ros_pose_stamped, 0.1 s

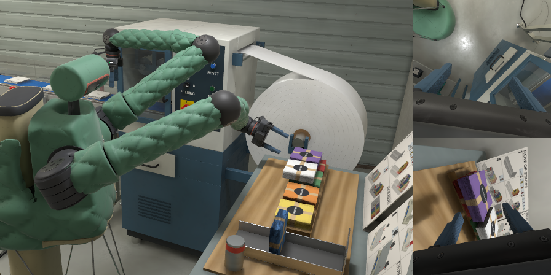R 846 292 131, 86 -40 -32, 28 -16 95, 75. L 80 650 282, 0 0 -100, 0 100 0, 110. Base. Camera 452 -1373 837, 4 92 -38, 100 -3 4
right_pose: {position: {x: 0.8457, y: 0.2923, z: 0.1307}, orientation: {x: 0.692, y: 0.427, z: 0.319, w: 0.487}}
right_gripper: {position: 0.0750}
left_pose: {position: {x: 0.0800, y: 0.6503, z: 0.2817}, orientation: {x: 0.000, y: -1.000, z: 0.001, w: 0.001}}
left_gripper: {position: 0.1100}
base: {forward: 0.0000, left: 0.0000, turn_left: 0.000}

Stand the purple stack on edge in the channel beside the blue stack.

right_pose: {position: {x: 0.8489, y: 0.2978, z: 0.1288}, orientation: {x: 0.681, y: 0.437, z: 0.318, w: 0.494}}
left_pose: {position: {x: 0.0799, y: 0.6492, z: 0.2823}, orientation: {x: 0.000, y: -1.000, z: 0.001, w: 0.001}}
base: {forward: 0.0000, left: 0.0001, turn_left: 0.000}
